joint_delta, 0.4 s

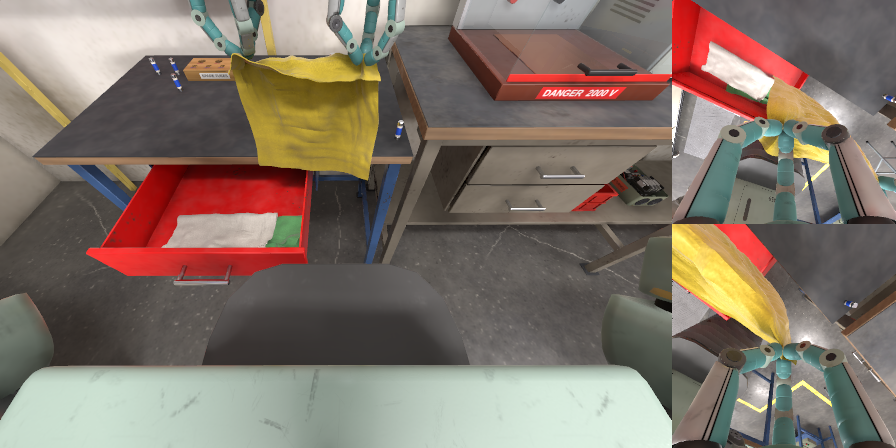R joints 131 11 -104 69 -94 123 -91, 495 -42 1047, 1 0 -100, 26 -97 1, 3, tips 0 -10 145, 7 3 143, -9 5 144. L joints 133 21 -109 73 -96 124 -25, 510 139 1046, 1 0 -100, 87 -50 1, 0, tips 0 8 144, 8 -6 144, -6 -1 142. Torso joints 161. Base. Head 0 55. Camera 98 0 1185, 57 0 -82, 0 -100 0

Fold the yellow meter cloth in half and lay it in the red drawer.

R521573547660522482611497t500510495i490495495m512494493 L517535555636526485627499t500493496i490507494m509502495 B500500500
